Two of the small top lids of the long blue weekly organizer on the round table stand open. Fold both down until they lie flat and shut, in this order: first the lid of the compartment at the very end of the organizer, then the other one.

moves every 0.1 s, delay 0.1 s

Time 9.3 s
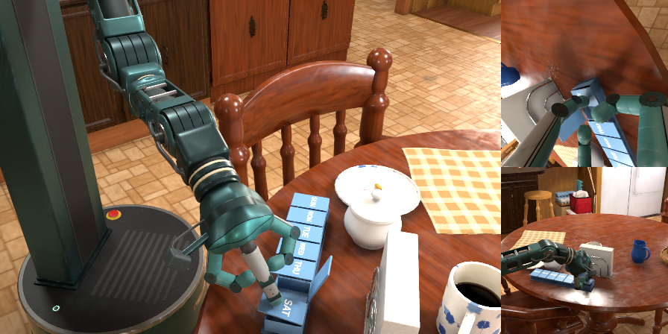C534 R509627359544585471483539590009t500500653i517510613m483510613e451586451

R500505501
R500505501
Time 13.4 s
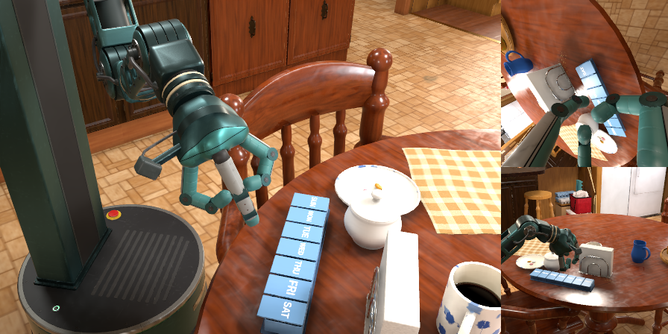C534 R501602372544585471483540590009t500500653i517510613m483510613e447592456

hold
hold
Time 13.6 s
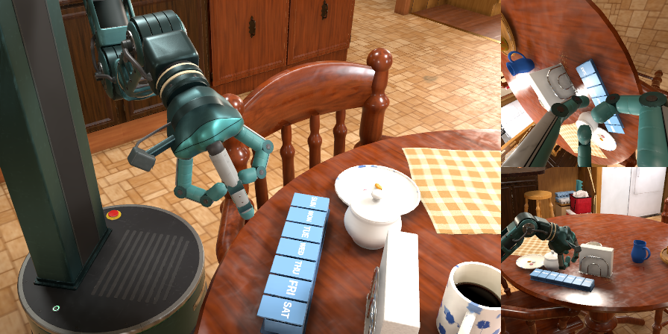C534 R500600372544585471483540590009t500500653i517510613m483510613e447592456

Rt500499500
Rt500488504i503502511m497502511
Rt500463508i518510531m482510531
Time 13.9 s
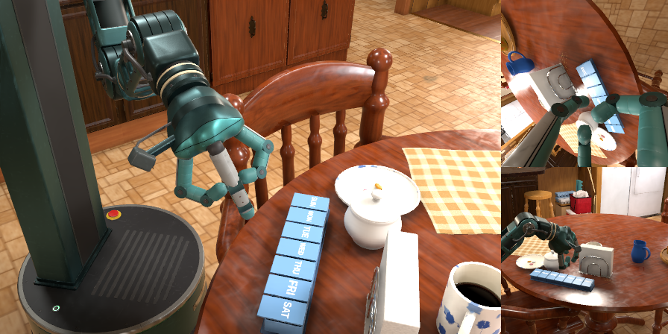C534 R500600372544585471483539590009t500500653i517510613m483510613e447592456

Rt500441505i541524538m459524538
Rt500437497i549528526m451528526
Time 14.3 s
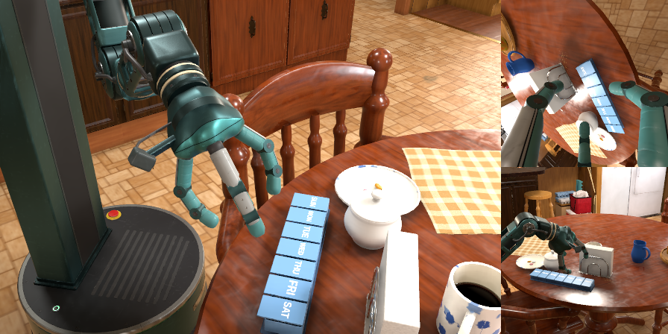C534 R500600372544585471483539590105t500442660i554531653m446531653e447592456

hold
hold
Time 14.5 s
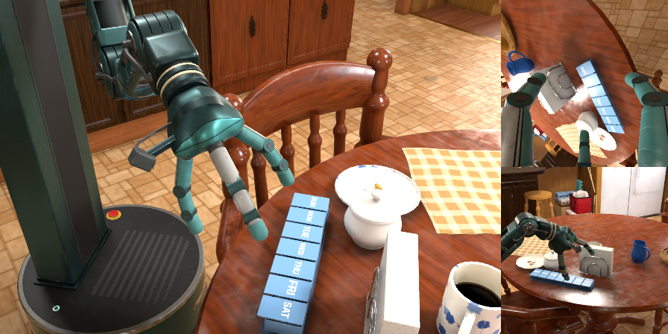C534 R500600372544585471483539590142t500422655i569540653m431540653e447592456

Rt500497499
Rt500499499
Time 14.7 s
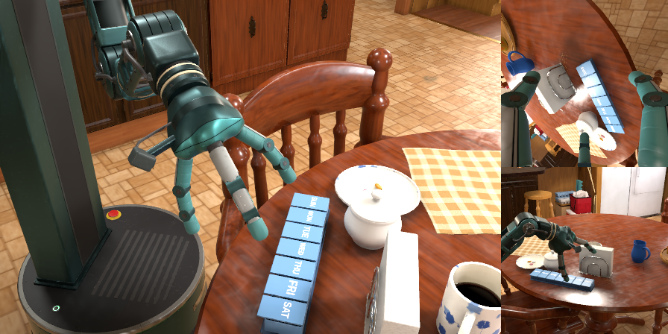C534 R500600372544585471483539590148t500416653i572542652m428542652e447592456

hold
Rt500501500
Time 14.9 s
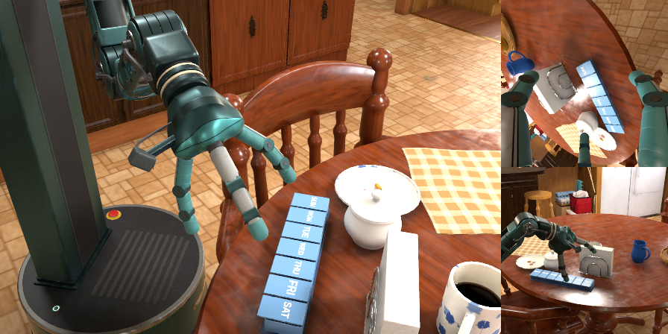C534 R500600372544585471483539590148t500415652i572542652m428542652e447592456

hold
hold
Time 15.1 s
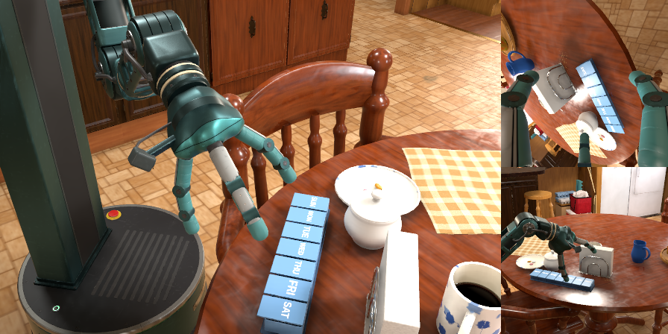C534 R500600372544585471483539590148t500415652i572542652m428542652e447592456

hold
hold
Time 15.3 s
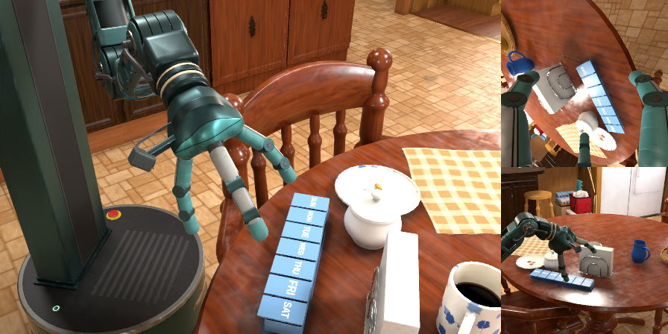C534 R500600372544585471483539590148t500416652i572542652m428542652e447592456

hold
hold
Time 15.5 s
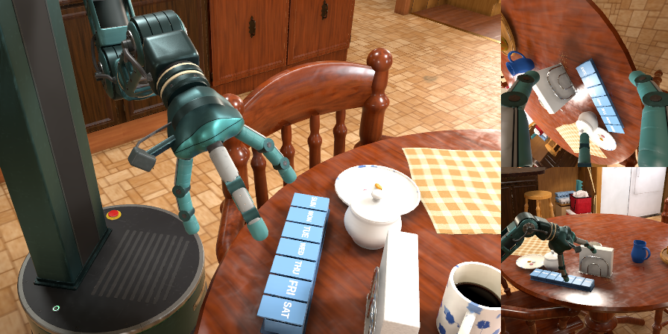C534 R500600372544585471483539590148t500416652i572542652m428542652e447592456

done
